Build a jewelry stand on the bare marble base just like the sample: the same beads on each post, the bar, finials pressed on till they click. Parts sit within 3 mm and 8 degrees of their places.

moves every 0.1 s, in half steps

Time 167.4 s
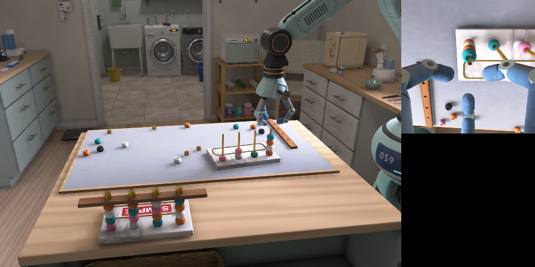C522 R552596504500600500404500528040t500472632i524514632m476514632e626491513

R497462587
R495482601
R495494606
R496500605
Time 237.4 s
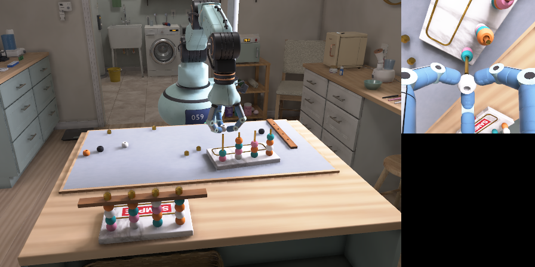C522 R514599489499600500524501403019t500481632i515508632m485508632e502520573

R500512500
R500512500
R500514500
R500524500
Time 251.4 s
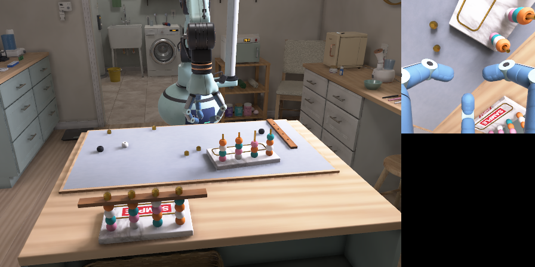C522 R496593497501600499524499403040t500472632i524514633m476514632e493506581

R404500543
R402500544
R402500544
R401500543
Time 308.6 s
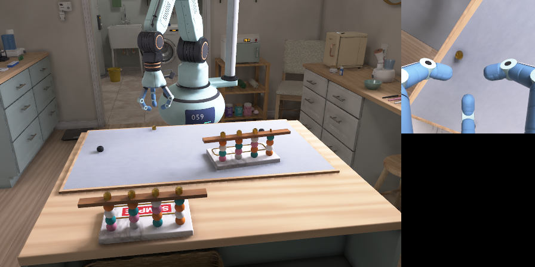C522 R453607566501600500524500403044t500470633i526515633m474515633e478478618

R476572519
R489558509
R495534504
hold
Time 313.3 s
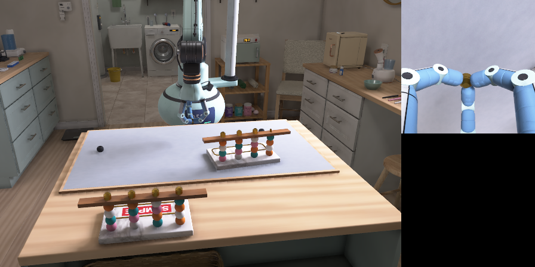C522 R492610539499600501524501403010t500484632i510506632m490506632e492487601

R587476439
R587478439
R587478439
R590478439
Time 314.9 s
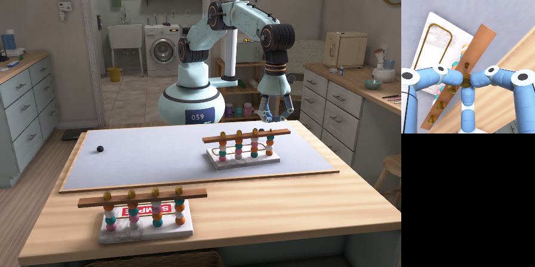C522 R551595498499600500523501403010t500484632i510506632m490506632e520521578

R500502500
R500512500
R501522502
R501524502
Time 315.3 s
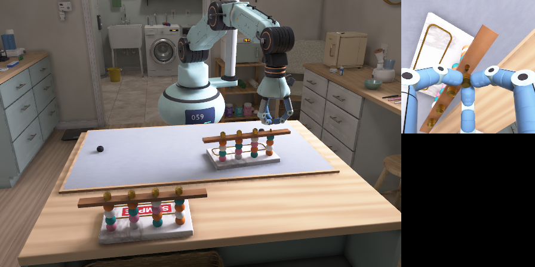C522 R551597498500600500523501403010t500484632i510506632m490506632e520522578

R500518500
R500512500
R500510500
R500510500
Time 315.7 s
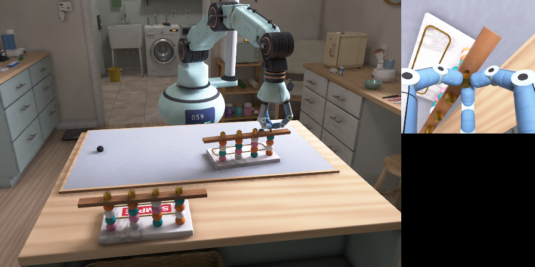C522 R551600498500600500523500403010t500484632i510506632m490506632e520522577

R500510500
R500510500
R500510500
R500510500
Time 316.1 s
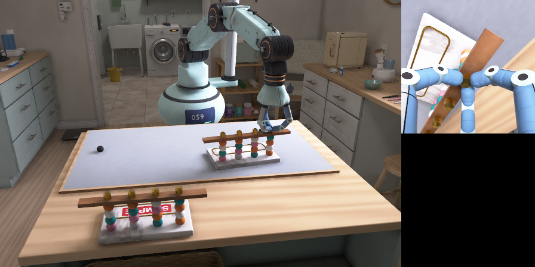C522 R551603498500600500523500403010t500484632i510506632m490506632e520523577

R500512500
R500516500t500510493i487492489m514491488
R500520500t500512492i485491487m515490487
R500520500t500513492i484490486m517489486
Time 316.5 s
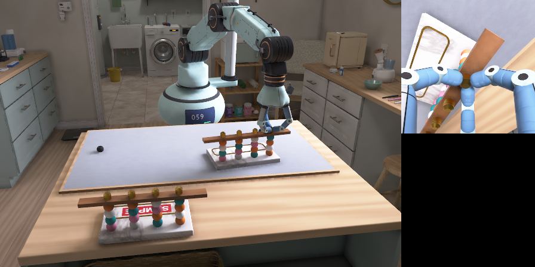C522 R551603498500600500523500403011t500484631i510506631m490505631e520523577

hold
Rm518490485
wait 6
R500508500
R500500500t500510495i486492490m514492490
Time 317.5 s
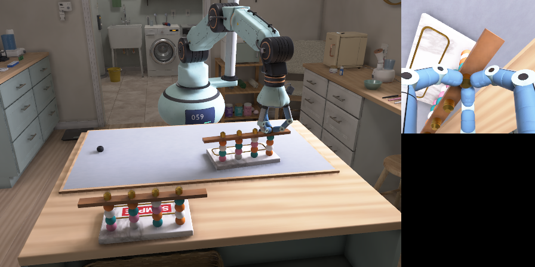C522 R551603498500600500523500403011t500484631i510506631m490506631e520523577

R500496500t500508496i489494492m511494492
R500492500t500506497i491495494m509495494
Rt500504498i494496496m507496496
hold
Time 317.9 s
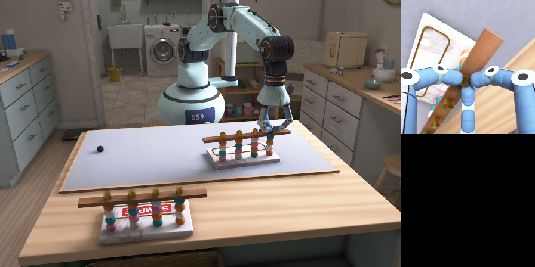C522 R551602498500600500523501403011t500483632i510506632m490506632e520523577

Rm506496495
Ri495497496m505497496
Rt500503498i496498497m504498497
Rt500501499i499499499m501499499
Rt500499500i501500500m499500500
Rt500497500i503502500m497502500
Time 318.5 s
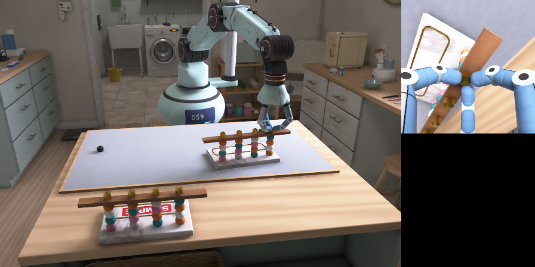C522 R551602498500600500523500403013t500482633i511506633m489506633e520523577

Rt500495500i505503500m496503500
Rt500485501i516509500m484509500
Rt500485503i517510503m482510503
Rt500490503m486508503
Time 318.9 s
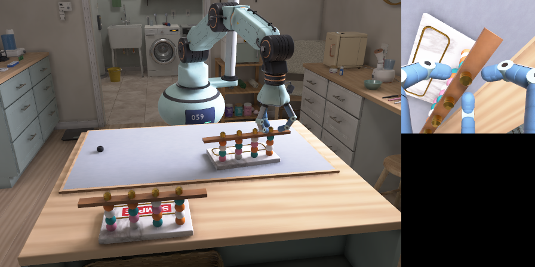C522 R551602498500600500523500403046t500467635i526515634m474515634e520523577

hold
hold
R500496500
R500476500t500500499
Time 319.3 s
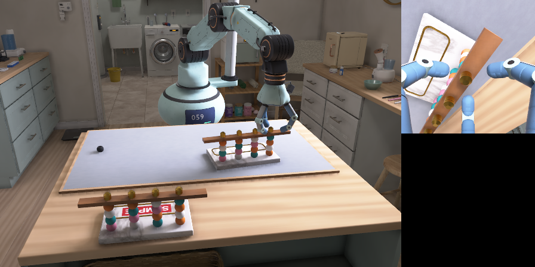C522 R551601498500600500523500403053t500466636i529517635m470517636e520523577

R498452501499500498500
R496432508
R492420519
R486420534
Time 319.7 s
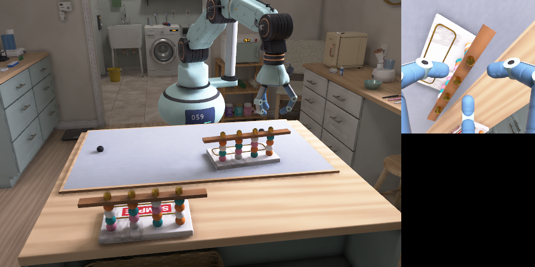C522 R550585501500600499523499403053t500466635i529517635m470517636e519516581

R480428552t500500501
R474438567
R472448574
R470460572
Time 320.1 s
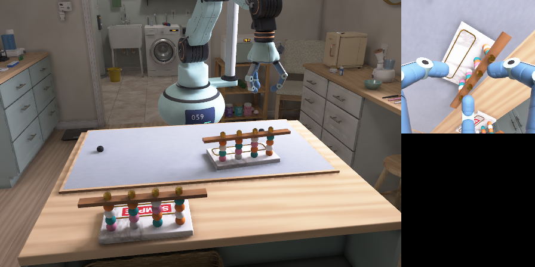C522 R544573515501600499523499403053t500465636i529517635m470517636e513497594

R474470567
R480478552
R486484537
R492492519
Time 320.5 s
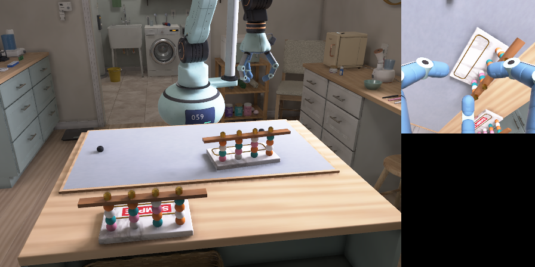C522 R540568526501600499523499403053t500466636i529517635m470517636e509487605

R498498507
hold
hold
hold
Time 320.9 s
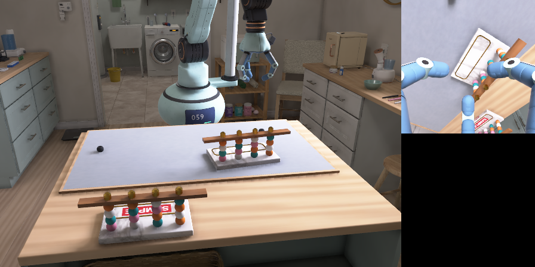C522 R540568526500600500523500403053t500466636i529517635m470517636e509487605

hold
hold
hold
hold
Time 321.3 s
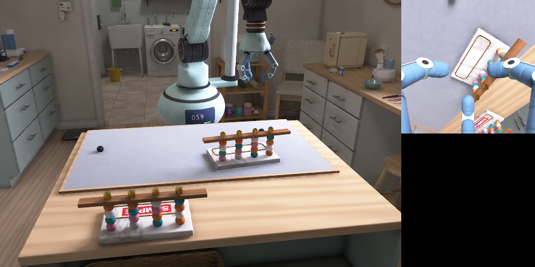C522 R540568526500600500523500403053t500466636i529517635m470517636e509487605

done
